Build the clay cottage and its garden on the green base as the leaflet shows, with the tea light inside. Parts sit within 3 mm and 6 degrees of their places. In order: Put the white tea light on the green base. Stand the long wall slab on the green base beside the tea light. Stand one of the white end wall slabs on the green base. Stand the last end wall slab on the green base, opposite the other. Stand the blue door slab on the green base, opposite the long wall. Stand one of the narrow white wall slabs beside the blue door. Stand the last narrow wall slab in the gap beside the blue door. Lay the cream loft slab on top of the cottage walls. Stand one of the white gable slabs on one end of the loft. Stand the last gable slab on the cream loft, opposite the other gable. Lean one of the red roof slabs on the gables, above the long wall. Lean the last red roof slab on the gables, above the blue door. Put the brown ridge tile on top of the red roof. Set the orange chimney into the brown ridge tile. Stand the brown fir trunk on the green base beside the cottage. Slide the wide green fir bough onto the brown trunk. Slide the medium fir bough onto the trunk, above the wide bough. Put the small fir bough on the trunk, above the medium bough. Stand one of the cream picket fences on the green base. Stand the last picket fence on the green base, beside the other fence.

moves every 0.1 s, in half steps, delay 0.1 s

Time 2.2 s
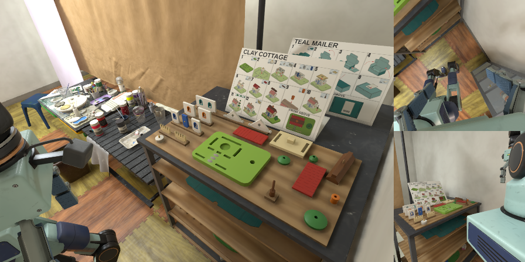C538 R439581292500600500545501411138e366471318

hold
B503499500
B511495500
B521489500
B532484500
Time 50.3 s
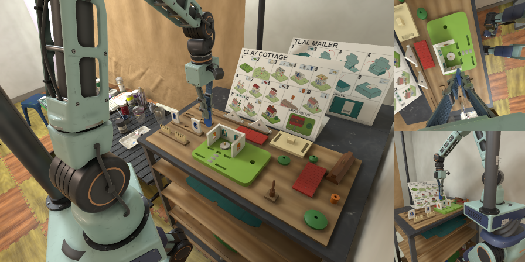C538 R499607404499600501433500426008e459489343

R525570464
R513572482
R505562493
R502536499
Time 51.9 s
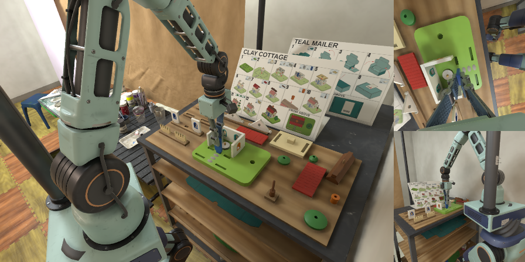C538 R503628399499600500434499425008e467494350

R500512500
R500510500
hold
hold
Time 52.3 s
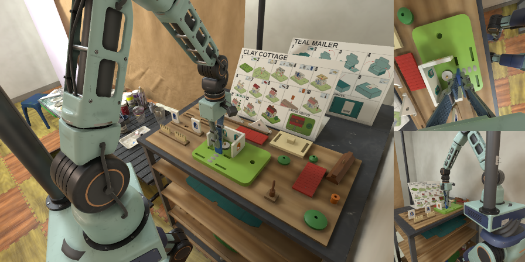C538 R503629399499600500434499425008e467494351

R500502500500500500512
hold
hold
hold
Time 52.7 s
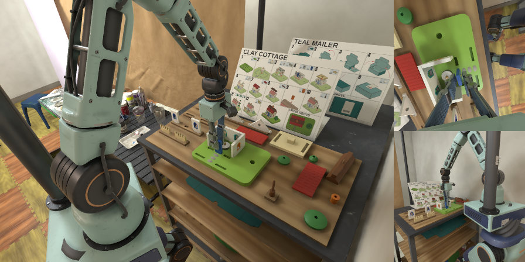C538 R503629399499600500434499425020e468495352

R498494501
R500472503
R495446507500500500504
R482434522
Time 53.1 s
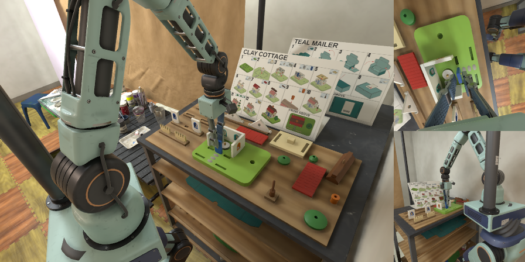C538 R502623399499600500434499425021e465493349

R470436542
R458450562
R447468574
R439482580
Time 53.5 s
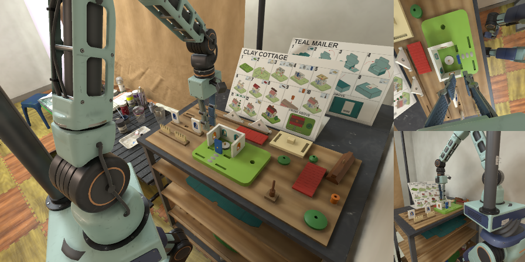C538 R493612412500600500434499425024e459491349

R437490581
R438492583
R438492586
R440494585e497522544
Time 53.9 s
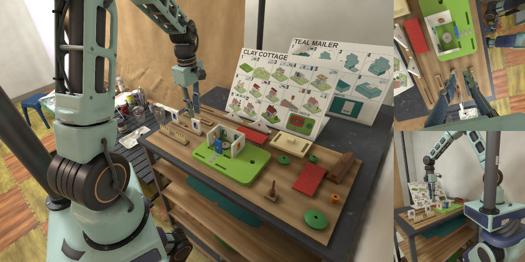C538 R478610432500600499434499425024e457495358

R438496583
R438500583503502500500
R440506582
R448520573
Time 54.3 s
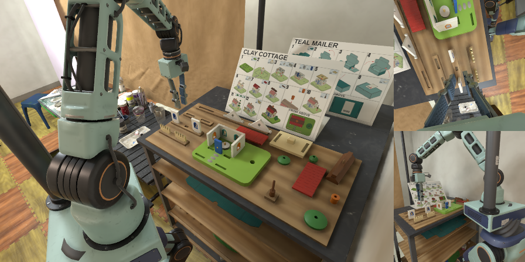C538 R464610450500600499433499426024e455501370

R456538561
R472550538
R485552520
R495532507
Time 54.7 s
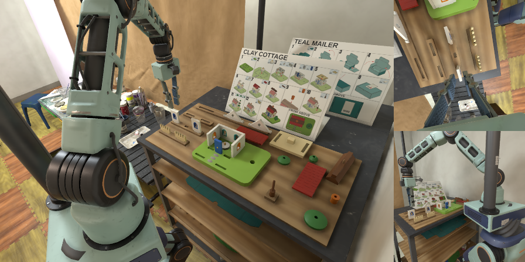C538 R459620457500600499433499426024e453509380

R498512501
R500500500
hold
hold
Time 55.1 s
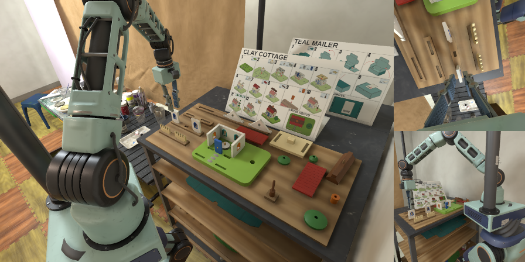C538 R459621457499600500433500426024e453509380

hold
R502516499
R504532499
R503540500
R500534500
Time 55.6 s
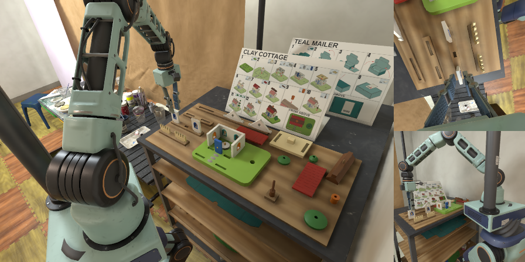C538 R459625457499600500433500426024e454511382

R499526498
R500514500500500500500
R500506500
R500504500
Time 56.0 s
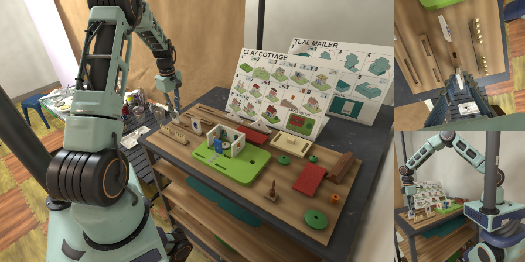C538 R459630457499600500433499426024e454513383

R500502500500500500476
hold
hold
hold
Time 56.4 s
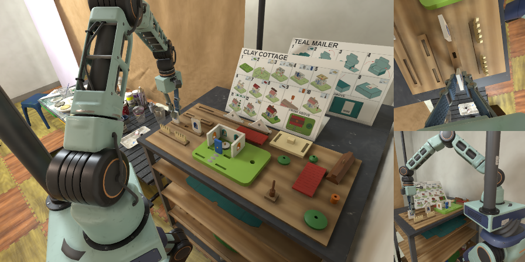C538 R459630457499600500433499426009e454513383

hold
hold
R500496500
R502474499
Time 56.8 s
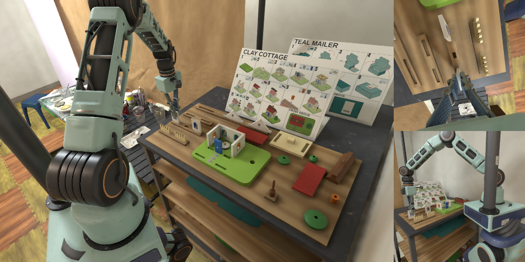C538 R459630457499600500433499426008e454513383

R505448493
R517430473
R532426451
R546438432
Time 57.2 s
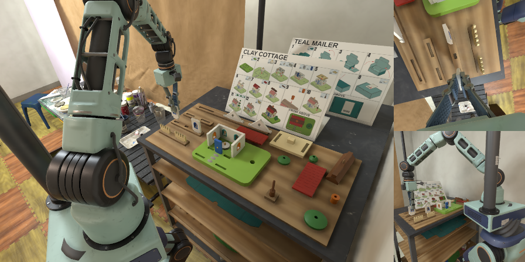C538 R463617451500600500433500426008e454505374

R551452423
R556464416
R559472414
R557474415
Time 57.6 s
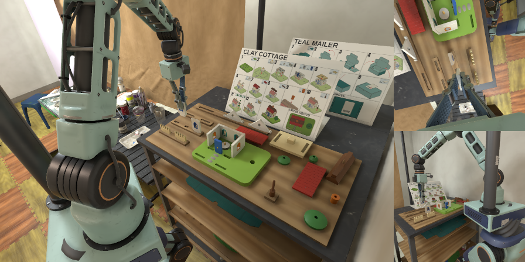C538 R475608433499600501433500426008e456495359

R559474414
R559478411
R558486412
R556504419
